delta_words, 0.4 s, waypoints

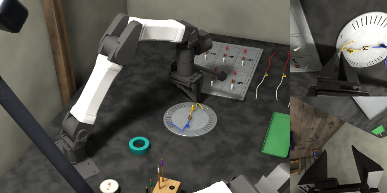R 259 893 675, 57 72 40, -43 -16 89, 75. L 122 987 1298, 1 100 1, -63 2 -78, 13. Camera 1017, -3 60 80, 100 5 0

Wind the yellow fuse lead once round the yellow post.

R right 0 L right 2 up 4 near 6 cw 1 tipleft 2
